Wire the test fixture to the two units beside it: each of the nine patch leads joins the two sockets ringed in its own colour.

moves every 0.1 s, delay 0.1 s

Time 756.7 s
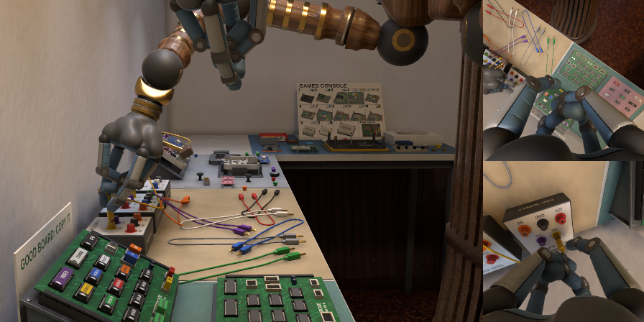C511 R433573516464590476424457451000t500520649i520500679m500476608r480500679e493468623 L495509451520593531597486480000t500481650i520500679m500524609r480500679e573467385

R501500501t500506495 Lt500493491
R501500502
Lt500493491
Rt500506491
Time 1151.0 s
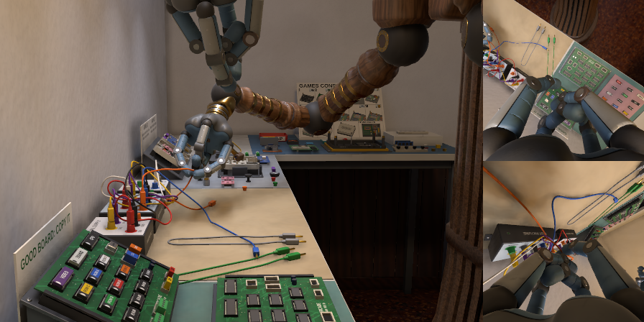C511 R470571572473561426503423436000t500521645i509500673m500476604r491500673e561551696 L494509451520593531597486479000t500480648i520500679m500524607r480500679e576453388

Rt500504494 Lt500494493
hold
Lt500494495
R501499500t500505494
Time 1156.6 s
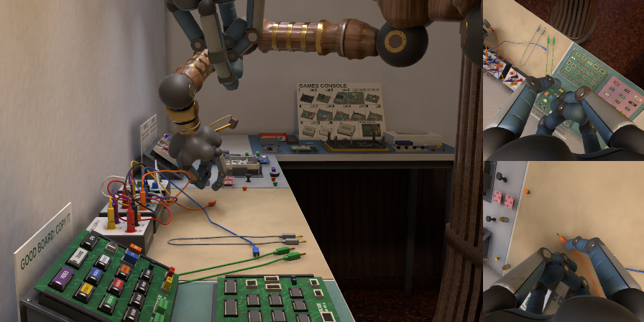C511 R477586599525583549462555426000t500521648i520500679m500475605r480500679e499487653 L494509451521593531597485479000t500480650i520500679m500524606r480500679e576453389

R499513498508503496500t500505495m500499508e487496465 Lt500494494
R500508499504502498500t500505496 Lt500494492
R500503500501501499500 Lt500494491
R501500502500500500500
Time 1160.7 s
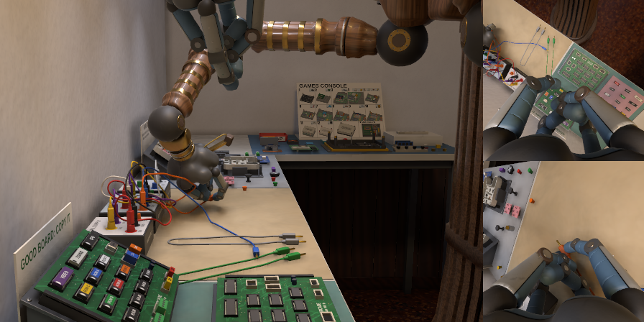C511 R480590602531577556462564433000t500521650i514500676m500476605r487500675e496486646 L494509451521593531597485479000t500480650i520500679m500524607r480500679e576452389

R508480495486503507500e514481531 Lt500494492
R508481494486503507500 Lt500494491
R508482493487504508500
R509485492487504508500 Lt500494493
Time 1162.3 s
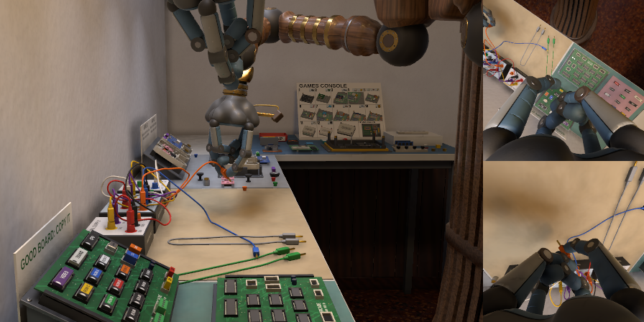C511 R490570577484598485431478431000t500521650i514500676m500476605r487500675e523480687 L494509451521593531597485479000t500480648i520500679m500524606r480500679e576452389

R502496479490506510500e501515504 Lt500494495
R501497478490506510500 Lt500495495
R499497477490507511500
R497497474491507511500
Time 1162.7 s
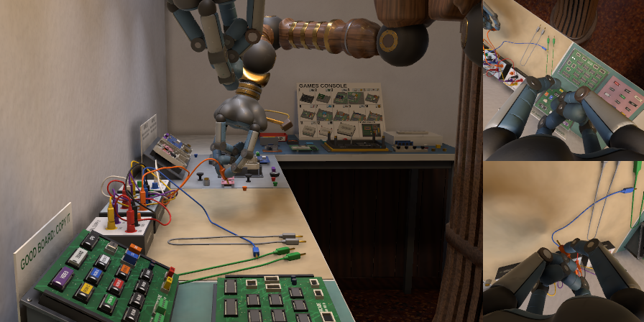C511 R489569567470592475429461441000t500520650i514500676m500476605r487500675e522485687 L494509451521593531597485479000t500480650i520500679m500524607r480500679e575452389

R494498473492508511500 Lt500494492
R489500473492508511500e484528481 Lt500494491
R485501472492507511500
R480501472492507512500 Lt500494493
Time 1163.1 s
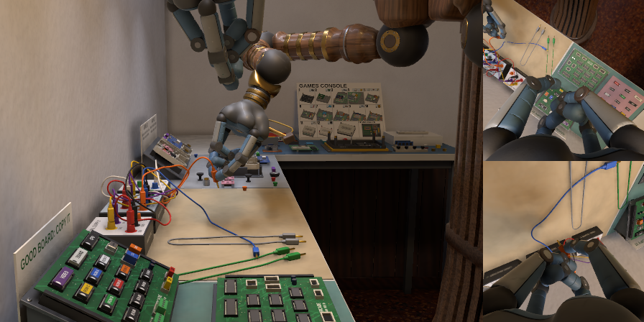C511 R483568553450581468432441457000t500521650i514500676m500476605r487500675e515500679 L494509451521593531597485479000t500480647i520500679m500524607r480500679e575453389

R475502474493508512500
R472503475494507511500e487530476 Lt500494494
R471503477494506511500e489524476 Lt500494495
R475503482495505509500
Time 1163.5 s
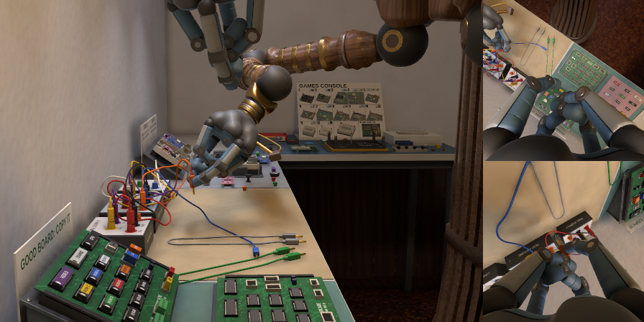C511 R472568543436570467437428469000t500521650i514500676m500476605r487500675e510510671 L494509451521593531597485479000t500480649i520500679m500525606r480500679e576452389

R481502488497503507500 Lt500495495
R489501494498502504500
R496500499 Lt500494492
R500499501500500501500 Lt500494491
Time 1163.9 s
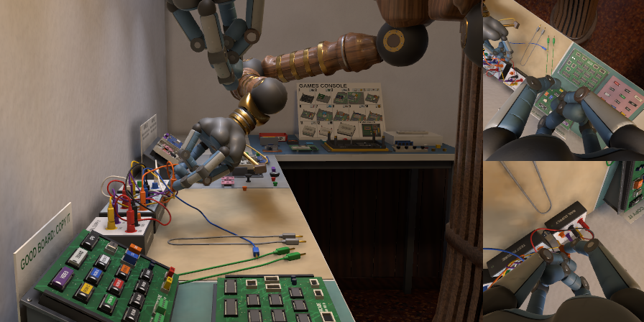C511 R464569537429563467442422476000t500521650i514501676m500476605r487500675e507517664 L494509451521593531597485479000t500480650i520500679m500524607r480500679e576452389

hold
hold
Lt500494494
R499500501
R492499499 Lt500494495
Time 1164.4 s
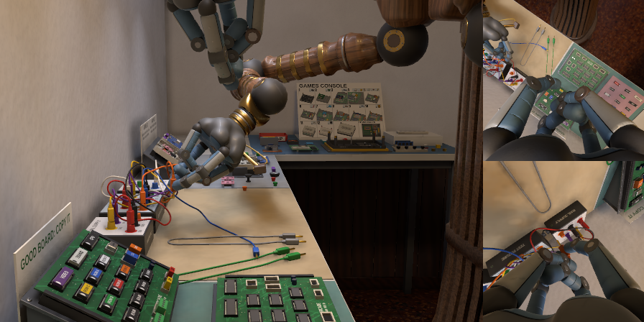C511 R464569537429563467443422475000t500521650i514500676m500476605r487500675e507517664 L494509451521593531597485479000t500480648i520500679m500524606r480500679e576452389

R485498497e496494494 Lt500495495
R480498495
R477499493 Lt500494494
R477501492 Lt500494492
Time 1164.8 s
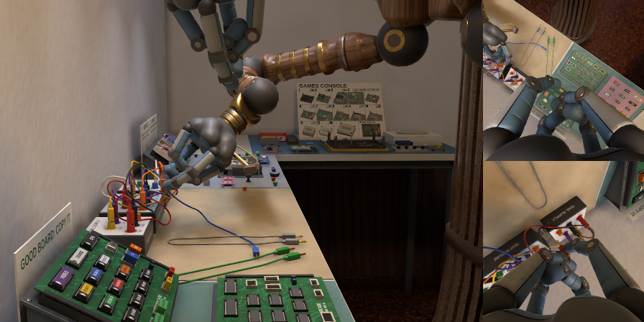C511 R456569535429563468442422475000t500521650i514501676m500476605r487500675e506516662 L494509451521593531597485479000t500480650i520500679m500524607r480500679e576452389

R478502493e495499491 Lt500494491
R481506494e495498491
R486509496e497502493
R493506498e499505496 Lt500494494
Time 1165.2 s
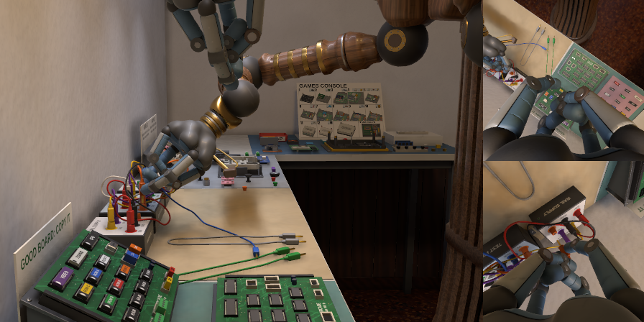C511 R447572532429563468442422475000t500521650i514500676m500476605r487500675e504516658 L494509451521593531597485479000t500480647i520500679m500524606r480500679e576452389

R499502500
R501500501 Lt500494495
Lt500495495
hold
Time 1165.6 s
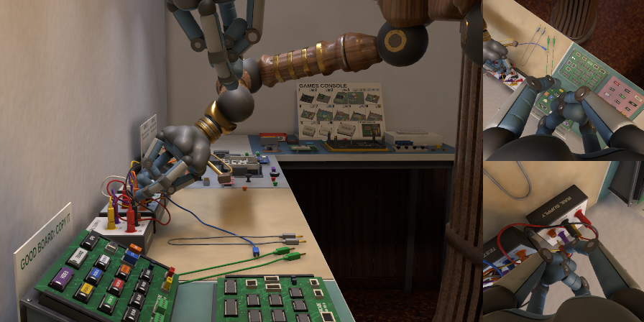C511 R445573531429562467443422475000t500520650i514501676m500476605r487500675e504517658 L494509451521593531597485479000t500480650i520500679m500525606r480500679e576452389

Lt500494494
R501500501 Lt500494492
R501501501501501500500 Lt500494491
R501502500501502500500
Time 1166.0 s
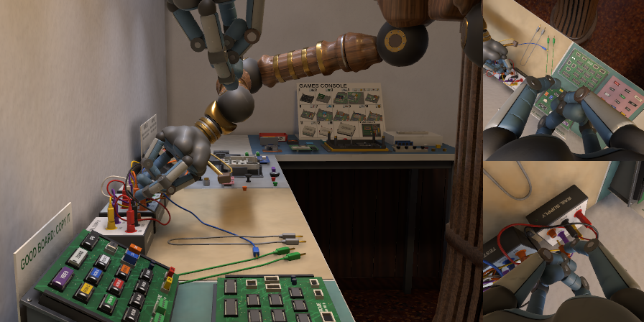C511 R445573531429563467443422475000t500521650i514501676m500476605r487500675e504517658 L494509451521593531597485479000t500480649i520500679m500524607r480500679e576452389

R502502500501502501500 Lt500494493
R502502500502502501500
R502504500
R501505501 Lt500494495
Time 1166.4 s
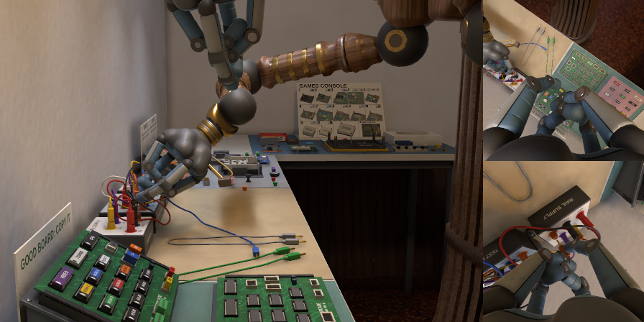C511 R446574531428563471442422475000t500520650i514500676m500476605r487500675e502518655 L494509451521593531597485479000t500480648i520500679m500524606r480500679e576452389

R500504501 Lt500495495
R500503501
R501503501 Lt500494494
R501502501 Lt500494492
